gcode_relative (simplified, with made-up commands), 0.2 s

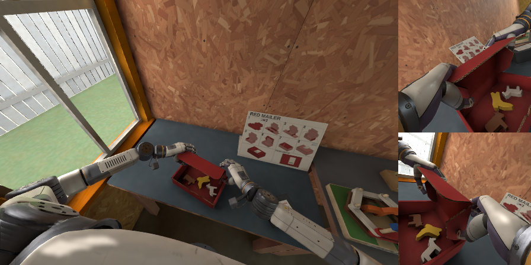R 451 -4 155, 29 48 -83, 80 36 49, 50, tips 15 16 124, 21 80 125, 4 80 125, -13 81 122, -28 83 109. L 478 177 158, 14 -54 -83, -65 58 -49, 54, tips 16 -13 124, 21 -85 125, 4 -80 125, -13 -80 122, -27 -83 109. Camera 124 22 749, 67 20 -72, 28 -96 0

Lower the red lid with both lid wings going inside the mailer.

T1 G91 G1 X-0.9 Y0.2 Z-0.7 A0.0 B0.0 C0.0 S50.6
T1 M100 (thumb) 0.6 -1.1 -0.3
T2 G91 G1 X-1.0 Y0.1 Z-0.3 A0.0 B0.0 C0.0 S44.3
T2 M100 (thumb) -1.5 -5.6 -0.5
T2 M100 (index) -0.6 2.6 -0.2
T2 M100 (middle) 0.0 1.9 0.0
T2 M100 (ring) 0.0 2.1 0.0
T2 M100 (little) 0.0 2.0 0.0
